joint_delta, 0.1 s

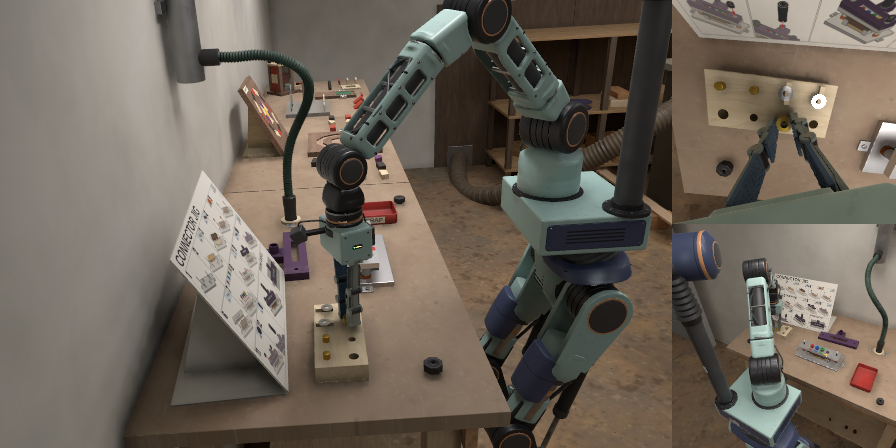R joints -37 42 -7 92 6 47 4, 491 284 921, 0 0 -100, 39 -92 0, 22. Torso joints 397. Base. Camera 515 1208 1503, -1 -92 -40, -100 3 -5

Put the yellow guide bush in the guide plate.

R499483498497497520502490
